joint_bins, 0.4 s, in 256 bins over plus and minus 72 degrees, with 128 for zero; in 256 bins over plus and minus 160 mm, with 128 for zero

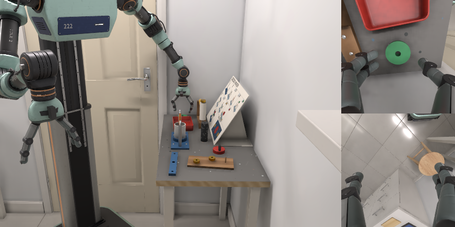R joints 18 20 96 21 -114 -88, 492 -346 294, 0 0 -100, 0 100 0, 126, tips 0 -75 146, 12 74 147, -12 74 147. L joints -47 55 59 95 -34 -14, 51 652 59, 0 -1 -100, -82 -57 1, 74, tips 0 46 145, 12 -44 147, -12 -44 147. Torso joints 932. Base. Camera 1264 -646 672, -67 66 -34, 70 71 0

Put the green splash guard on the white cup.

128 128 128 128 128 128 255 128 128 128 128 128 128 128 128 128 129 127 127 127 129 128 150 128 128 128 128 128 128 128 128 128 128 128 128 128
